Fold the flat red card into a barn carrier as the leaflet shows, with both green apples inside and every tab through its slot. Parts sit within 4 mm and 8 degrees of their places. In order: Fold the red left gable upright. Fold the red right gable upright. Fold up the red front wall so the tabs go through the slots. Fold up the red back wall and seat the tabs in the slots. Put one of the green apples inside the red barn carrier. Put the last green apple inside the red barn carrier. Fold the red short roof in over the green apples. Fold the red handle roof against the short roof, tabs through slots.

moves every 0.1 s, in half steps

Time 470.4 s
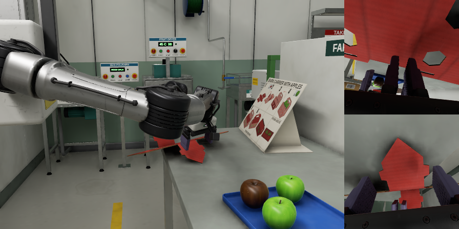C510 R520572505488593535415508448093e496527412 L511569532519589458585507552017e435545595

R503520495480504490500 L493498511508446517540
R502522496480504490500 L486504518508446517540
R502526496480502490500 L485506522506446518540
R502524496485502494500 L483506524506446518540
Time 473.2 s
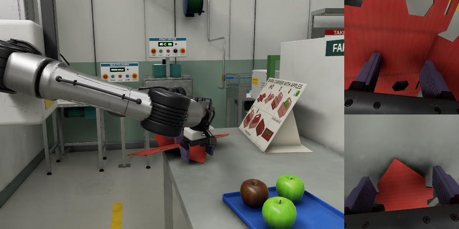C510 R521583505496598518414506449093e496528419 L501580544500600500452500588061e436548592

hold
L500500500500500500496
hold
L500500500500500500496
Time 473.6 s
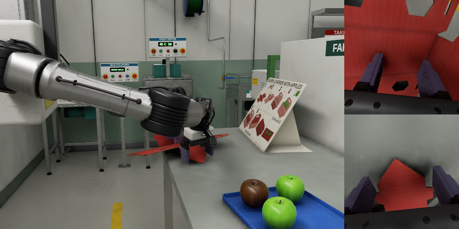C510 R521583505496598518414506449093e496528419 L501580544500600500452500588053e436548592

hold
L500500500500500500496
hold
L500500500500500500496
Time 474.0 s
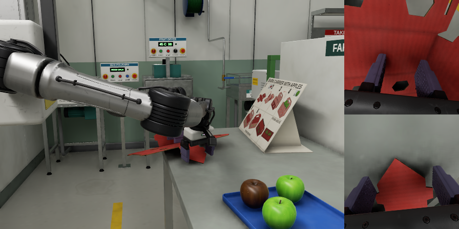C510 R521583505496598518414506449093e496528419 L501580544500600500452500588045e436548592

hold
L500500500500500500496
hold
L500500500500500500496
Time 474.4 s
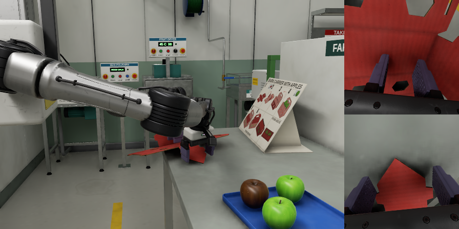C510 R521583505496598518414506449093e496528419 L501580544500600500452500588041e436548592

hold
L500500500500500500496
hold
L500500500500500500496
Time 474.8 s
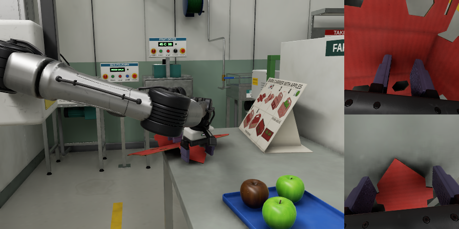C510 R521583505496598518414506449093e496528419 L501580544500600500452500588029e436548592

hold
L500500500500500500496
hold
L500500500500500500496
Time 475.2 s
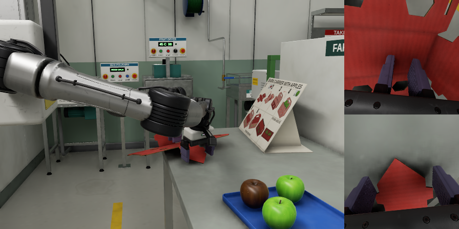C510 R521583505496598518414506449093e496528419 L501580544500600500452500588021e436548592

hold
L500500500500500500496
hold
L500500500500500500496
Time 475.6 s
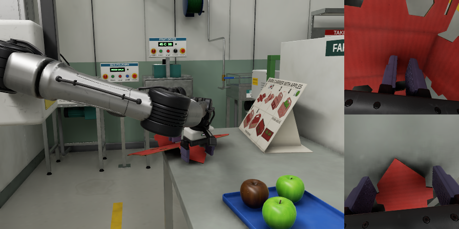C510 R521583505496598518414506449093e496528419 L501580544500600500452500588013e436548592

hold
L500500500500500500497
hold
L500500500500500500497
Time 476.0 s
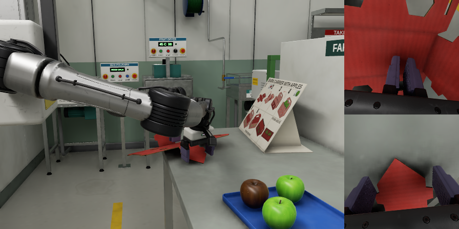C510 R521583505496598518414506449093e496528419 L501580544500600500452500588006e436548592

hold
L500500500500500500497
L501502502
R503504498498500501500 L502510503
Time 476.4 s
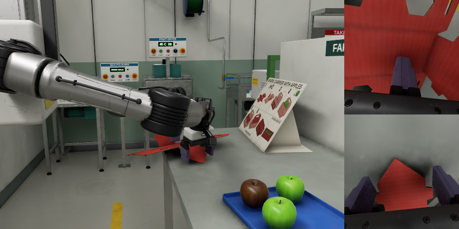C510 R521583505496598518414506449093e496528419 L501580544500600500452500588000e436548592

R505508496 L502514503
R503506498498500501500 L501510502
R502502499 L500504500
hold
R502500499500500500495
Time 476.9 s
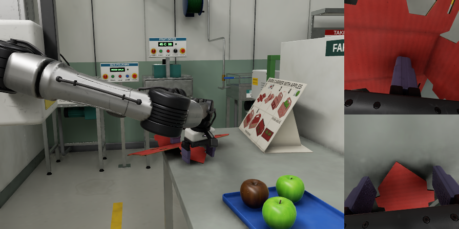C510 R522584504495598517414505449093e496528420 L501582545500600500452500588000e436549592

hold
R500500500
hold
hold
R500500500500500500495
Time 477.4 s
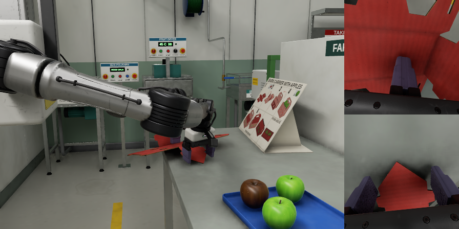C510 R522584504495598517414505449088e496528420 L501582545500600500452500588000e436549592

hold
R500500500500500500495
hold
R500500500500500500495
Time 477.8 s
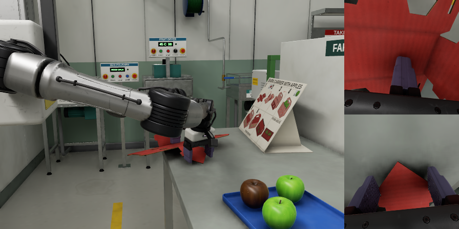C510 R522584504495598517414505449078e496528420 L501582545500600500452500588000e436549592

hold
hold
hold
R502498499497500500500 L502502499
R502496496496500498500 L502506499
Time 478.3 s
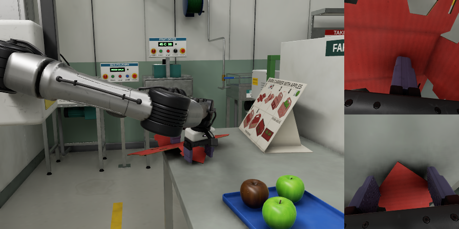C510 R522584504496599516414504449077e496528420 L501582544500600500452500588000e436549592

R502496493491500495500 L502508499
R503496490485502494500 L500508497
R502496493482502494500 L500508497
R502494493482502494500 L502510499
